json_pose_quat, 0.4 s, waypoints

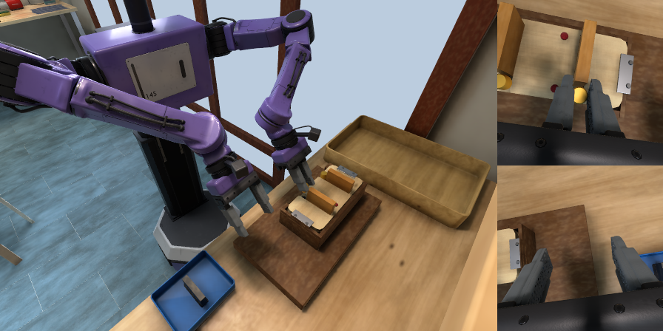R 652 -70 1033, 63 8 -77, 13 -99 0, 71. L 625 133 976, 59 7 -80, 13 -99 0, 19. Camera 902 -265 1505, -57 43 -70, 62 78 -3
{"right": {"position": [0.652, -0.070, 1.033], "rotation": [0.021, -0.940, -0.060, -0.336], "gripper": 0.071}, "left": {"position": [0.625, 0.133, 0.976], "rotation": [0.019, -0.948, -0.060, -0.313], "gripper": 0.019}}

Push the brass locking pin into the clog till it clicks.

{"left": {"position": [0.628, 0.133, 0.974], "gripper": 0.000}}
